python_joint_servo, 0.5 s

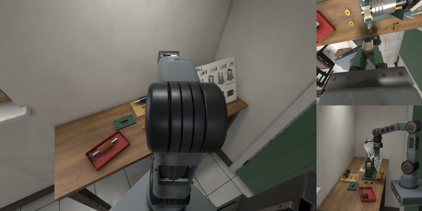R joints 46 -6 118 0 69 -28, 287 -236 1016, 0 0 -100, -31 -95 0, 24. Torso joints 414. Base. Head -45 46. Camera -3 109 1443, 49 -49 -72, -71 -70 0
arm.servo_j([0.803, -0.112, 2.057, -0.004, 1.199, -0.482])
arm.gripper.move(0.024)
torso.move(0.414)
base.move(0.000, 0.000, 0.000)
head.move(-0.790, 0.801)

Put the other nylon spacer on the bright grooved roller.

arm.servo_j([0.929, 0.198, 1.667, -0.007, 1.278, -0.607])
arm.gripper.move(0.000)
